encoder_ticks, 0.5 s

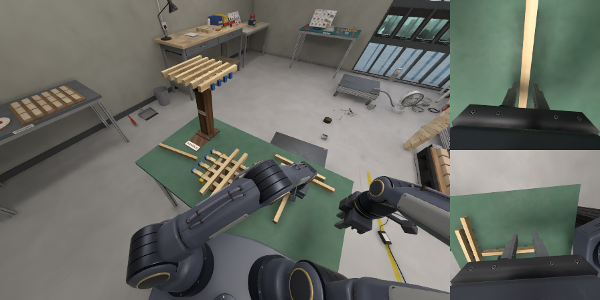R joints 5 -3 -20 127 -25 51 -75, 280 -355 206, 0 0 -100, -91 41 1, 30. L joints -57 85 -20 57 9 55 21, 428 -234 36, 0 1 -100, 41 91 1, 30. Torso joints 541. Base. Camera 48 13 771, 64 13 -76, 20 -98 0
2099,2014,1822,3490,1762,2623,1194,30,1404,3012,1816,2699,2156,2677,2290,30,541,0,0,2048

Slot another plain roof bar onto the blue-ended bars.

2099,2014,1822,3490,1762,2623,1194,30,1409,3030,1819,2692,2156,2665,2290,0,541,0,0,2048
